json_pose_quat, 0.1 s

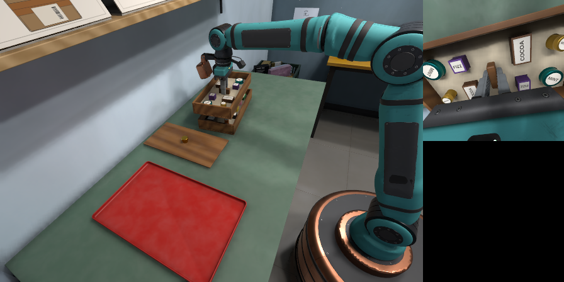R 722 -355 126, 0 0 -100, 17 99 0, 16. Base. Camera 574 490 584, 20 -72 -66, -98 -20 -7
{"arm": {"position": [0.722, -0.355, 0.126], "rotation": [0.001, -0.086, -0.996, -0.001], "gripper": 0.016}, "base": [0.000, 0.000, 0.000]}

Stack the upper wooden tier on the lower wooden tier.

{"arm": {"position": [0.737, -0.372, 0.119], "rotation": [0.000, -0.086, -0.996, 0.000], "gripper": 0.000}}
